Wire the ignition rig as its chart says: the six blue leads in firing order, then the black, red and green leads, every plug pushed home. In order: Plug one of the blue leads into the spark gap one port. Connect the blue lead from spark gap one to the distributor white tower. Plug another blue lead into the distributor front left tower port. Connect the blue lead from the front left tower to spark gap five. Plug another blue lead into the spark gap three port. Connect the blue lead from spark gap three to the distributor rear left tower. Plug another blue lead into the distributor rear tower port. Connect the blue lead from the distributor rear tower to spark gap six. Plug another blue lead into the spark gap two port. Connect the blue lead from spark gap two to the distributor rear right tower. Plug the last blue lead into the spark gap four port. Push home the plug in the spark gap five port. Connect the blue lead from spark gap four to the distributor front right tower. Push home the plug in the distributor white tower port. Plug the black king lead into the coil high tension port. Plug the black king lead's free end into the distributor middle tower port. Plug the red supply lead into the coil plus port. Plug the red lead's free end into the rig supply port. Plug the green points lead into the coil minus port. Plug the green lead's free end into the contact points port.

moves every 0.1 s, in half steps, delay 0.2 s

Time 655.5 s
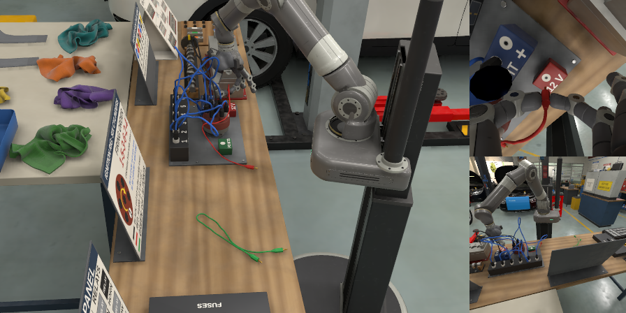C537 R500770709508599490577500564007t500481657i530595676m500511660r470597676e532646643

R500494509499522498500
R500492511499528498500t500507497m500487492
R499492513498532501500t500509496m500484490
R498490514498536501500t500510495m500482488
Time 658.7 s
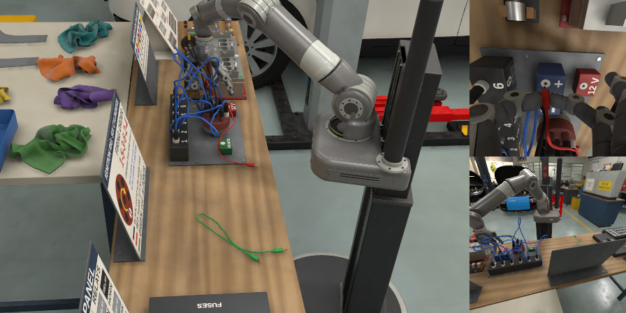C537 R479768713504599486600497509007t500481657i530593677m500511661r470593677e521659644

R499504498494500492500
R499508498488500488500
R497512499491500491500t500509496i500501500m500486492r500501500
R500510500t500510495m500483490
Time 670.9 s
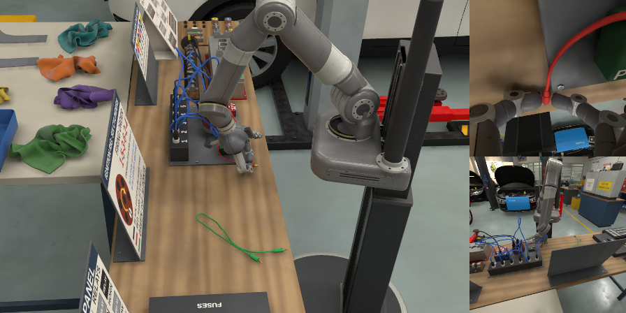C537 R520792630546588511507484599010t500481657i530625656m500514660r470621660e529643600

Rt500501499i500498502m500495497r500502498
R501500502i500497503r500501499
R501496502t500503499m500494497r500500499
R500490500i500496504r500500499
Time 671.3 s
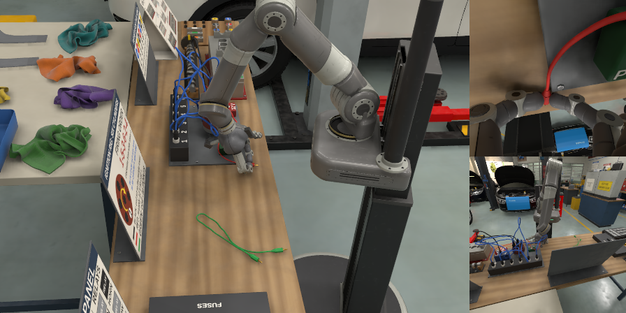C537 R520792630546588511507484599006t500482658i530624657m500512661r470621660e529643600

R501484497i500494505r500500499
R501480497t500504498i500492506m500493497r500501500
R499478498t500505498i500493505m500492496r500501500
R499478498t500505497i500492506r500499500
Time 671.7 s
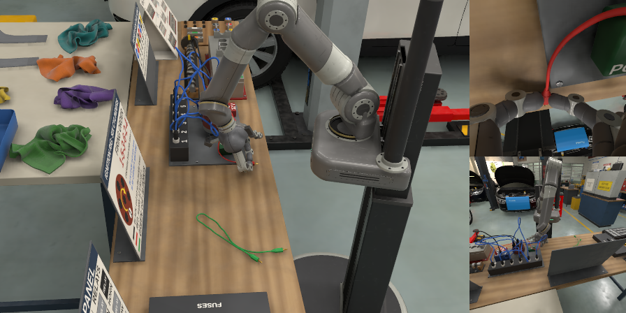C537 R521790630546588511507484599006t500482658i530620661m500511660r470616664e530642600

R502486499t500506497i500492505m500491495r500497502
Rt500507497i500492505m500490495r500496503
Rt500507496i500493504m500489494r500499500
Rt500508496i500492504m500488494r500501500
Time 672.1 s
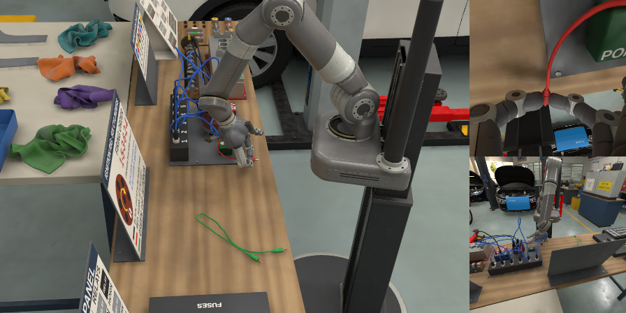C537 R521786630545588511507484599005t500482658i530611668m500511660r470612667e534639600

R503500501i500492504m500487493r500500499
R511496504499498503500i500492504r500501499
R521492513497496508500r500497502
R534486526497494517500i500496502r500492505
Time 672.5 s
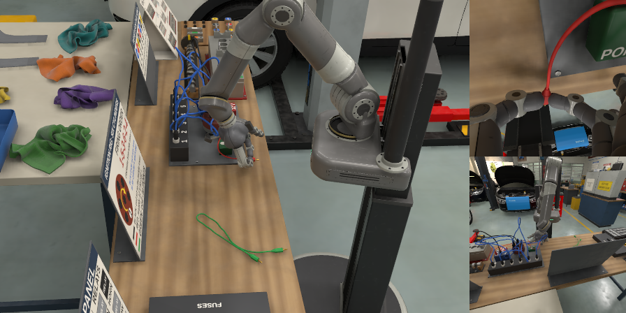C537 R521786630546588511507484599005t500483658i530601673m500511661r470609670e534639600

R543482542495492524500t500509495m500486492r500493504
R535480563494490527500t500511494m500484490r500497502
R520480583494490527500m500483490r500499500
R507480598494490527500t500512493i500501500m500482489r500499500
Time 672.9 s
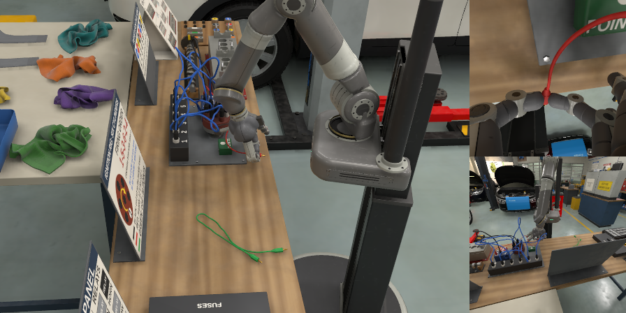C537 R527783635535593510504488599005t500483658i530596675m500511661r470603673e544632605

R502482602493490529500i500503499r500501499
R499484595495490528500t500513493i500504498m500481488r500499500e538486546
R499486586494492527500t500513492m500480487e527494536
R496490574495496528500t500514492m500479486e526496539
